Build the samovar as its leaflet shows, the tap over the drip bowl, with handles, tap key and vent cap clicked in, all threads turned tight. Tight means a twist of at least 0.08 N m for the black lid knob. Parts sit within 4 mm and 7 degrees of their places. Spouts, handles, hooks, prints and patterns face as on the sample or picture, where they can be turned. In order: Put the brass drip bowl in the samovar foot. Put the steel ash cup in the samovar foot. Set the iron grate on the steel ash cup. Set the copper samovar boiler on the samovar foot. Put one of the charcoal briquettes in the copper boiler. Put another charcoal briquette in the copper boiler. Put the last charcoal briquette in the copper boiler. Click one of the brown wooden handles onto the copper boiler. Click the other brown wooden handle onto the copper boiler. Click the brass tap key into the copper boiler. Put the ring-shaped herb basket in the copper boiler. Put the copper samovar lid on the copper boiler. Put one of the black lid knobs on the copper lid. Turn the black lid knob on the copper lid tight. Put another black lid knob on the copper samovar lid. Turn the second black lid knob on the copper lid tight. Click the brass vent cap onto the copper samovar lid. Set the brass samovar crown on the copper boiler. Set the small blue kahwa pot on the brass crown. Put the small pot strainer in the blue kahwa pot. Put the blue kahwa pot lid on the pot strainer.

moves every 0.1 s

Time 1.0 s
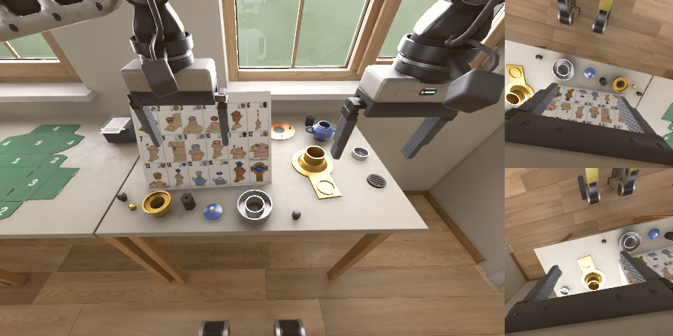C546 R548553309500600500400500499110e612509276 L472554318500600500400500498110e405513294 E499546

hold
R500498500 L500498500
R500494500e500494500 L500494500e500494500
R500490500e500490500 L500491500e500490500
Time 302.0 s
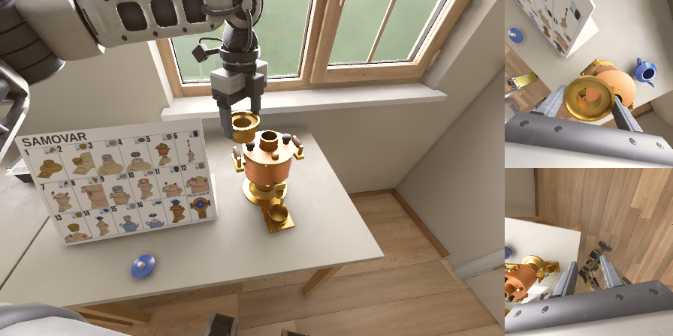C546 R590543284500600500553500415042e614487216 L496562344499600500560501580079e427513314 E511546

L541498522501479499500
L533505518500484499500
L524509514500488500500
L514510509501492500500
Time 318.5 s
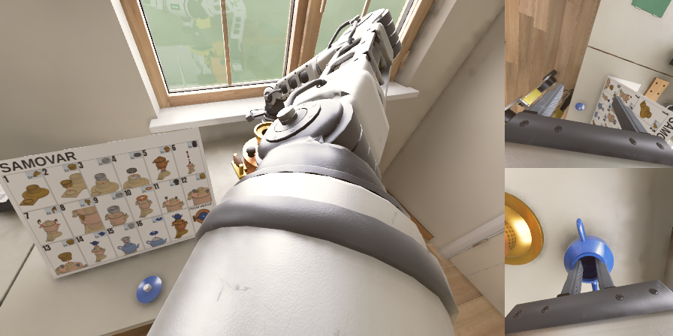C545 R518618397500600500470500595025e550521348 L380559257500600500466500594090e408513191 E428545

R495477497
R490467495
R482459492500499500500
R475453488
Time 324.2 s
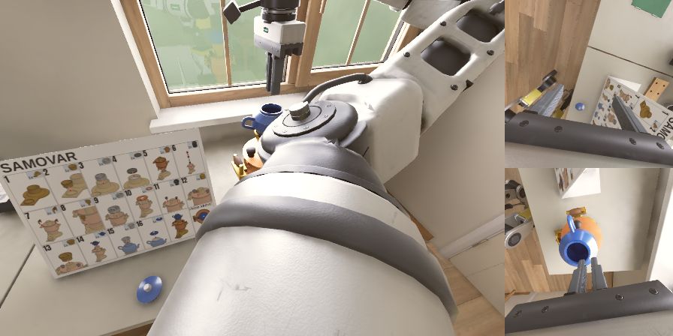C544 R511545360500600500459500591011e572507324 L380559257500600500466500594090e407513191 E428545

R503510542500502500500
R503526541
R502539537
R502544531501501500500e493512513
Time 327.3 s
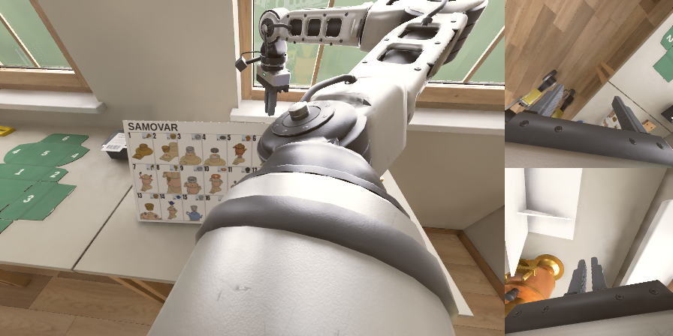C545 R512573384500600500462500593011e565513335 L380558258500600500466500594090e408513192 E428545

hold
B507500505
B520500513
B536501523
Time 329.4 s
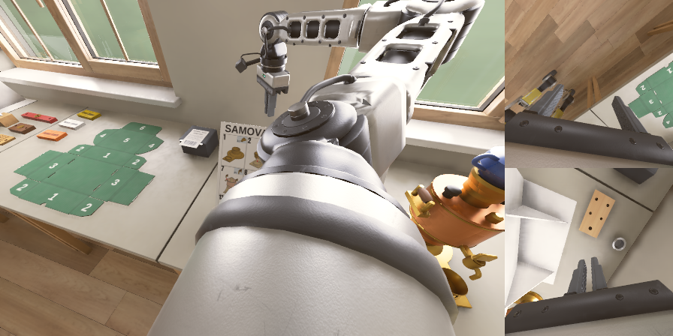C544 R512575386500600500466500594014e564514336 L380558258500600500466500594090e408513192 E428545

R501527521500512500486
R501537528500517500500
R501544534500521500500
R501547537501522500500
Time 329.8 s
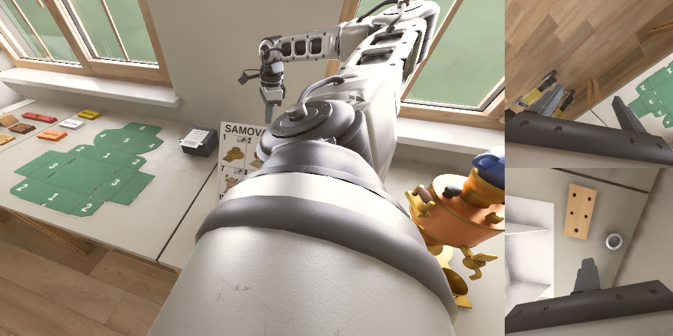C544 R513588396500600499485501599000e557518344 L380558258500600500466500594090e408513192 E428545

R501547538501522500500
R501544534501520500500
R501540529501518499500
R501533522501513499500
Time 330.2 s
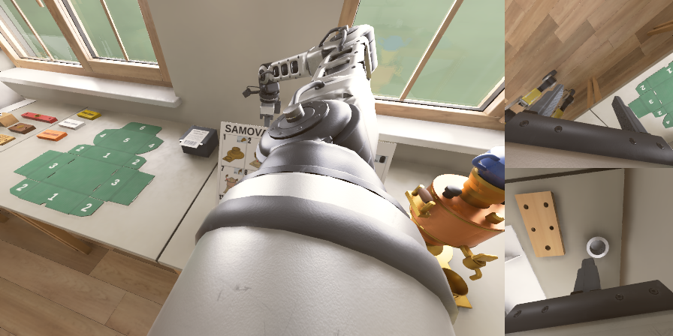C545 R513610412500600499519501598000e543527353 L380558258500600500466500594090e408513192 E428545

R500526515501509500500
R500518509501505500500
R500511505500503500500
R500505502
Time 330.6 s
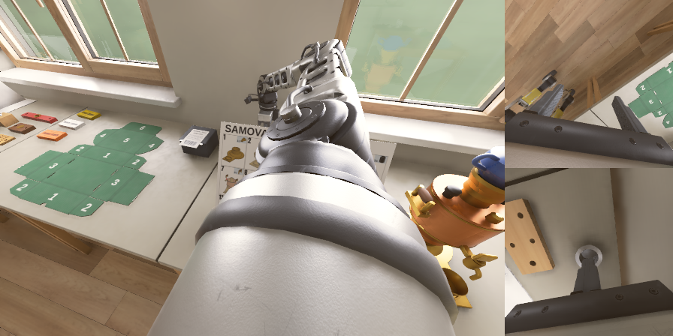C545 R513618417500600500528500596000e536533355 L380558258500600500466500594090e408513192 E428545

hold
R500500500
hold
hold
R500504499
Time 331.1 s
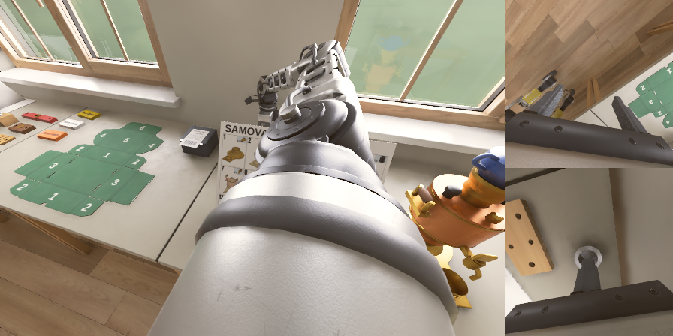C545 R513619417500600500529500596000e535533355 L380558258500600500466500594090e408513192 E428545

R500508499
R500513499
R500517499501500501500
R501517499
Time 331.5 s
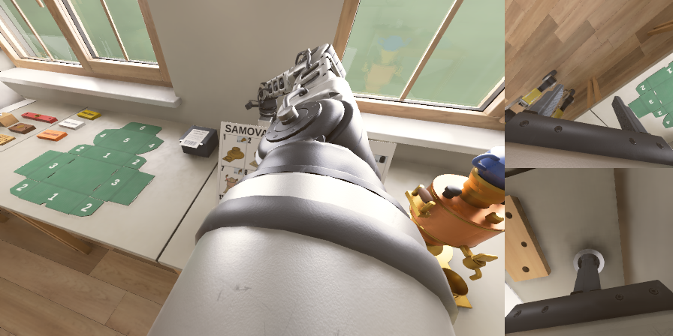C545 R514624416500600500529500596000e534535356 L380558258500600500466500594090e408513192 E428545

R500514500500500500500
R500510500
R500506500
R500503500
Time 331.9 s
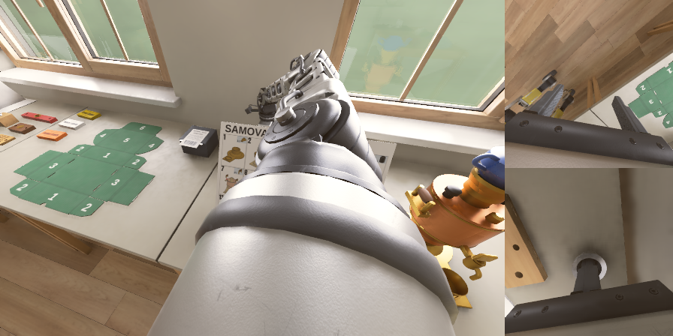C545 R514628416500600500529500596000e531537356 L380558258500600500466500594090e408513192 E428545

R500501500500500500524
hold
R500499500
R500498500
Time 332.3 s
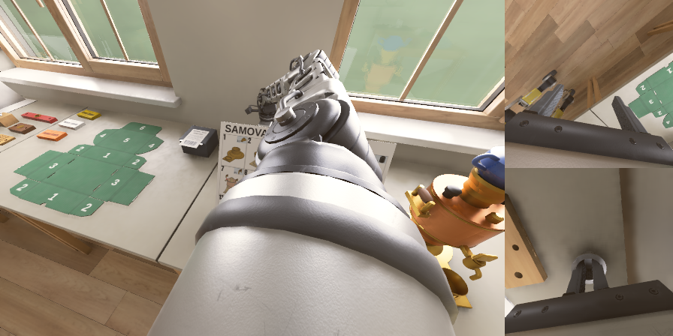C545 R514629416500600500529500596014e531537356 L380558258500600500466500594090e408513192 E428545

R500498500
R500498500
hold
R500499500
hold
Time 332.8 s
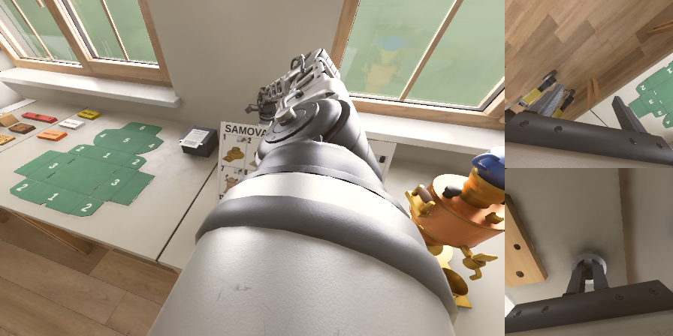C545 R514628416500600500529500596014e532537356 L380558258500600500466500594090e408513192 E428545

hold
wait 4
R500495500
R500489499
R500480496
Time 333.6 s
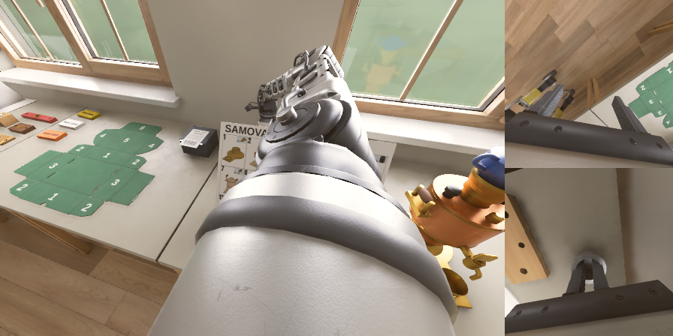C545 R513625416500600500529500596014e533535356 L380558258500600500466500594090e408513192 E428545

R500471492
R500461485
R500455478e536478485
R500453473
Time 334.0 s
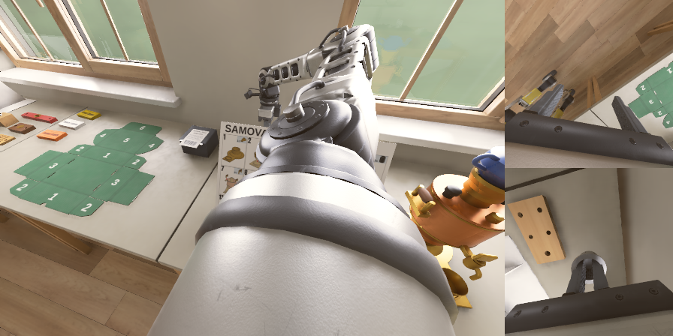C545 R514610410500600501528499596014e545526352 L380558258500600500466500594090e408513192 E428545

R500455471
R501459472
R500465475
R500472479
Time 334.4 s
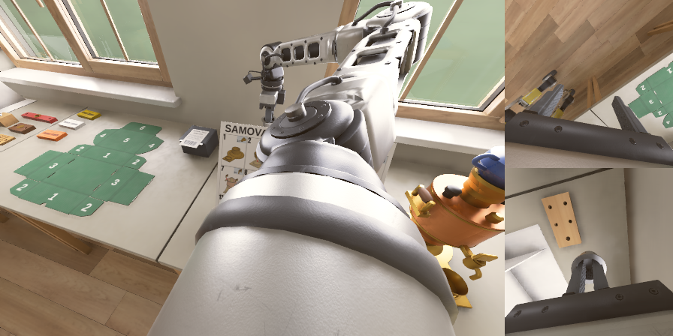C544 R514590397500600501529499596014e557518343 L380558258500600500466500594090e408513192 E428545

R500479483
R500486489
R500491494
R499496497
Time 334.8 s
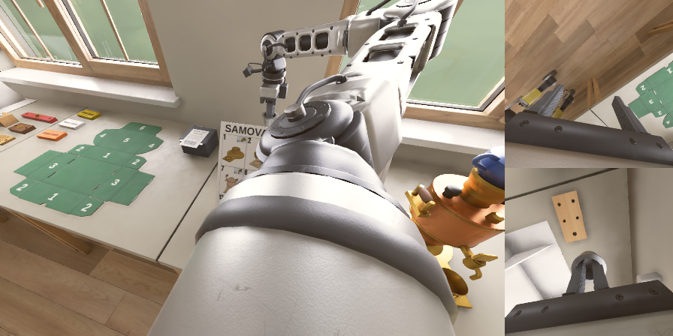C545 R514584393500600501529499596014e561515340 L380558258500600500466500594090e408513192 E428545

hold
hold
hold
B495500496
B484500486
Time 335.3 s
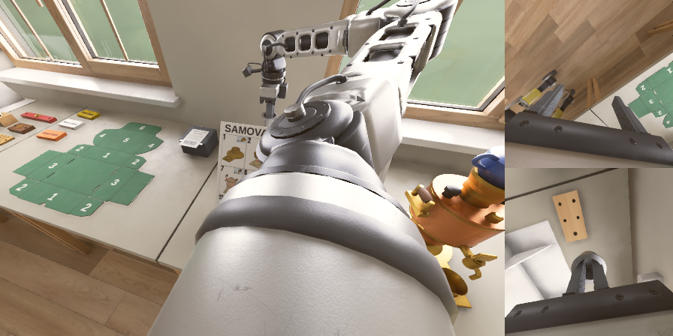C545 R514585392500600500528500596014e561515340 L380558258500600500466500594090e408513192 E428545

B468501472
R504499500 L503498501 B455502460
R504499500 B448502454
B448502455
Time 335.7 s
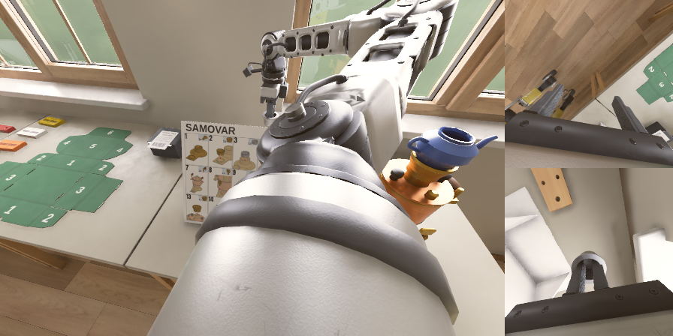C545 R514584393500600500529500596014e566514338 L380558258500600500466500594090e410513193 E428545

B456501461
B469501472
B485501487
R496501500 L497502499 B493500497
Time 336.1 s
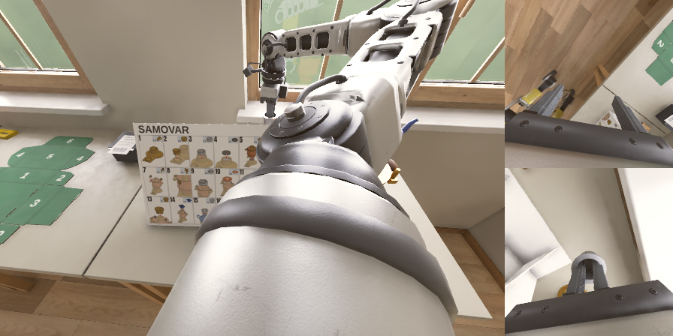C544 R514584393499600500528500596014e560515340 L380558258500600500465500594090e407513192 E428545

B488500500
R500500500 B475500498
B461500496
B450500495
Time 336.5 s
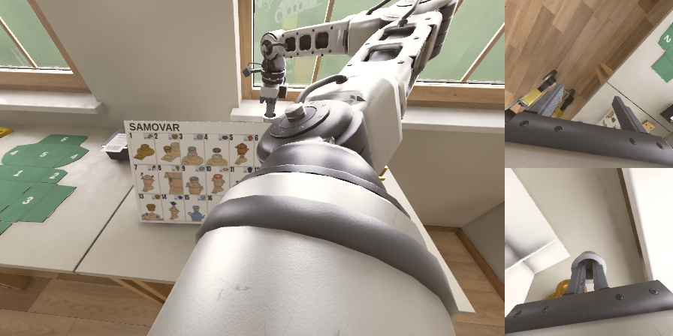C545 R514584393500600500529500596014e561515340 L380558258500600500466500594090e408513192 E428545

B443500495
B438500495
B435501494
B435501494
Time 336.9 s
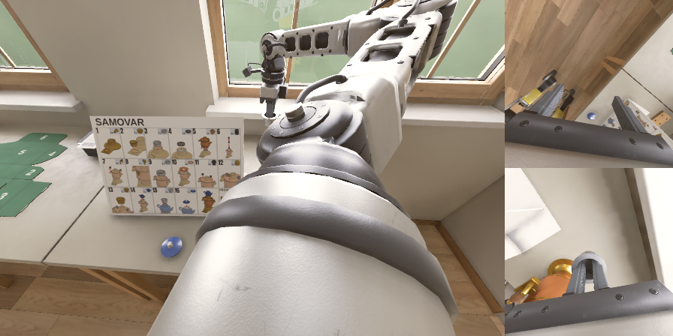C545 R514585393500600500529500596014e561515340 L380558258500600500466500594090e408513192 E428545

B438500494
B442500494
B449500495
B458500496
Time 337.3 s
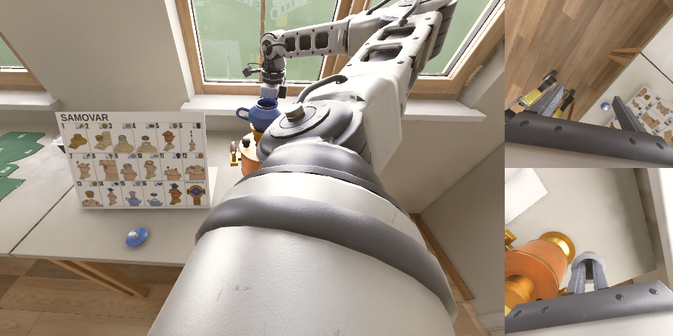C545 R513584393500600500528500596014e560515340 L380558258500600500466500594090e407513192 E428545

B469500497
B480500498
hold
hold
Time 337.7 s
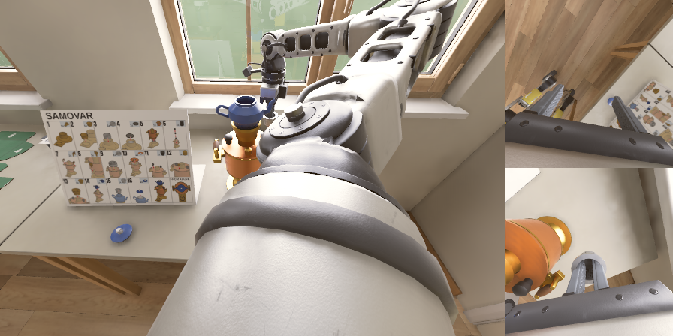C544 R513584393500600500528500596014e560515340 L380558258500600500466500594090e407513192 E428545

hold
L500500500
hold
hold
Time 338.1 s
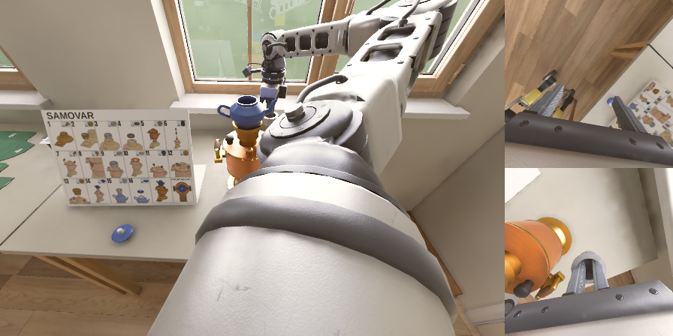C544 R514584393500600500528500596014e560515340 L380558258500600500466500594090e407513192 E428545

hold
hold
R500499500
R500495499
R500490497500501500500
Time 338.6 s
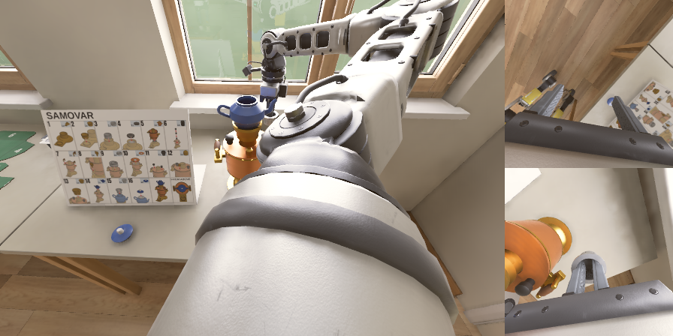C545 R514583392500600500529500596014e561514340 L380558258500600500466500594090e408513192 E428545

R500480494500503500500
R500471492500505500500
R500461487500508500500
R500454482500510500500
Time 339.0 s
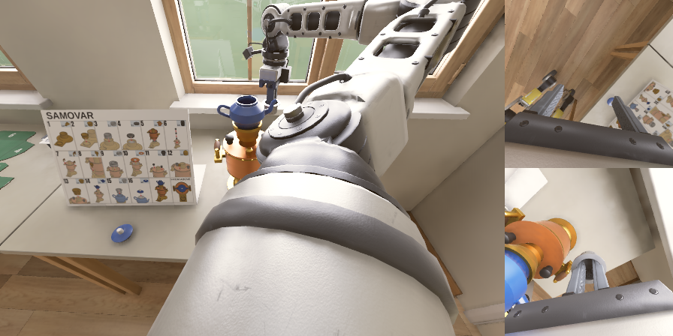C545 R514569388500600501538499593014e563511336 L380558258500600500466500594090e408513192 E428545

R498450478500512500500e508490488
R496450476499514500500e505488489
R493454476499516500500e502487491
R490459475500517500500
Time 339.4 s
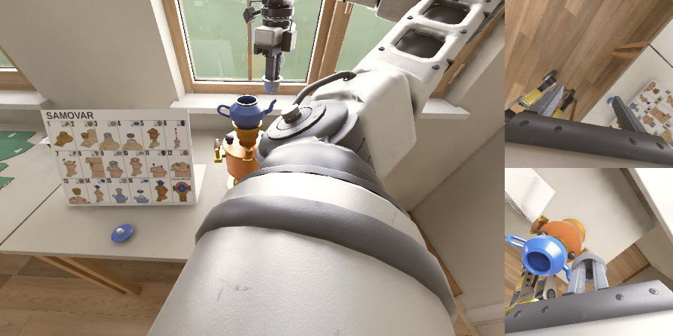C545 R511548377500600501557499582014e565505331 L380558258500600500466500594090e408513192 E428545

R485470474500520500500
R480482473499522500500
R476492475499521500500
R475499479500520500500
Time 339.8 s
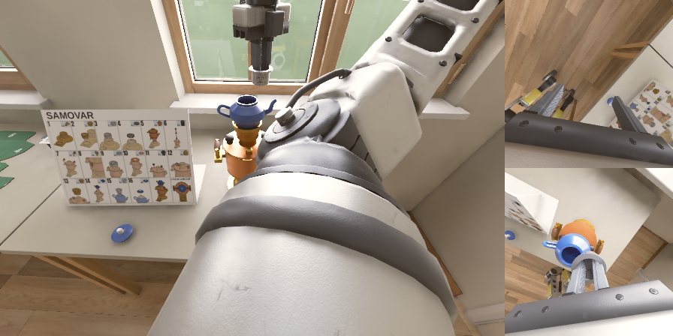C545 R504541367500600500577499564014e564499330 L380558258500600500466500594090e408513192 E428545

R478505484500517501500
R482508488500513501500
R488508493500508500500
R493507497499504500500
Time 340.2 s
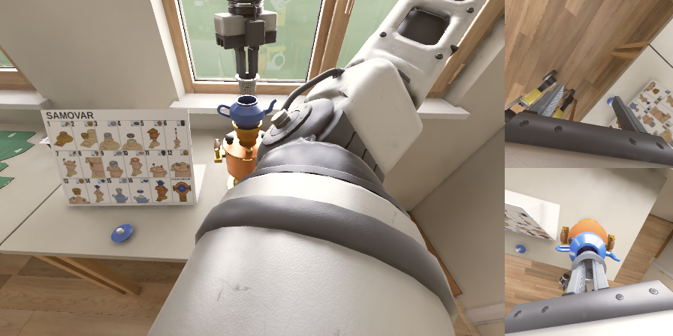C545 R496544362501600501588499547014e561497331 L380558258500600500466500594090e408513192 E428545

R497504499
hold
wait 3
R500501500
R500503500
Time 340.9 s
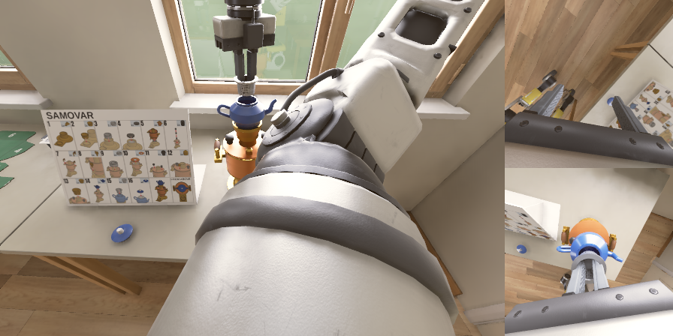C545 R495545362500600500589500546014e560497331 L380558258500600500466500594090e408513192 E428545

R501505500
R501505500
R500504501
R500505501
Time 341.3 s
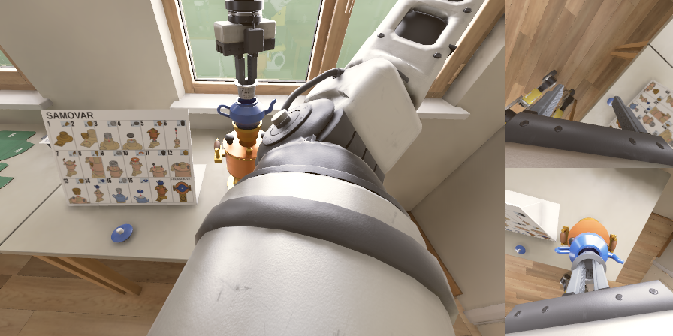C545 R496547362500600500589500546014e561497331 L380558258500600500466500594090e408513192 E428545

R500505500
R500505500
R500505500
R500505500
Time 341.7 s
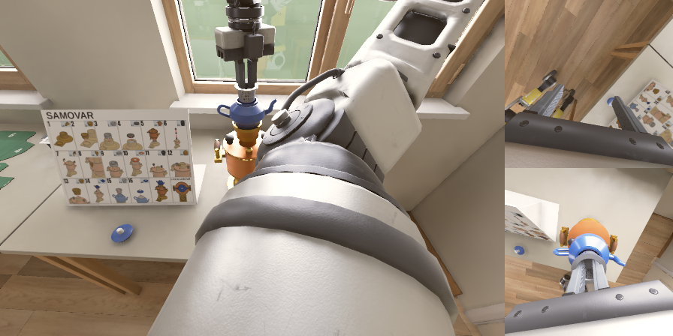C545 R496549362500600500589500546014e561498332 L380558258500600500466500594090e408513192 E428545

R500505500
R500505500
R500503500
R500501500
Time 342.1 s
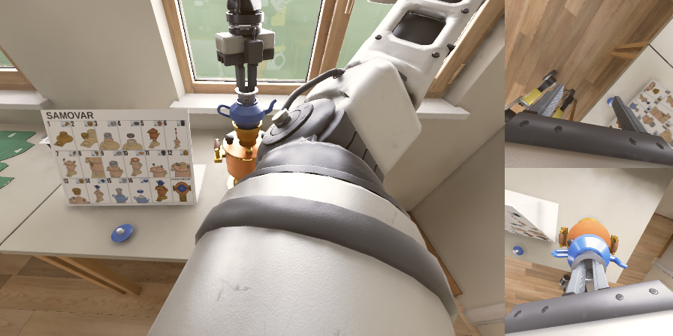C545 R496551362500600500589500546014e561498332 L380558258500600500466500594090e408513192 E428545

hold
hold
R500503500
R500506500
R500509500
